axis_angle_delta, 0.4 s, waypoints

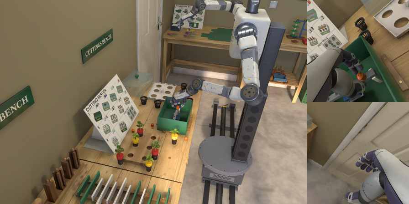R 500 -383 1181, 0 0 -100, 100 0 0, 65, tips 14 7 125, 21 87 125, 4 87 125, -12 88 122, -27 88 109. L 404 325 875, 7 3 -100, -100 0 -7, 25, tips 15 -27 124, 24 -67 125, 5 -66 125, -10 -41 59, -22 -40 53. Base. Camera 231 1672 1771, 21 -81 -54, -97 -26 2

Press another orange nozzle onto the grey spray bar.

right gripper: 6.5; thumb: 0.1 -0.1 0.0; index: 0.0 0.0 0.0; middle: 0.0 0.0 0.0; ring: 0.0 0.0 0.0; little: 0.0 0.2 0.0
left position: -0.3 0.5 2.7; rotation: -0.76 0.30 0.57 0.3; gripper: 2.6; thumb: 0.0 0.0 0.0; index: -0.1 0.0 -0.1; middle: 0.0 -0.1 0.0; ring: 0.0 0.1 0.3; little: 0.1 0.1 0.3
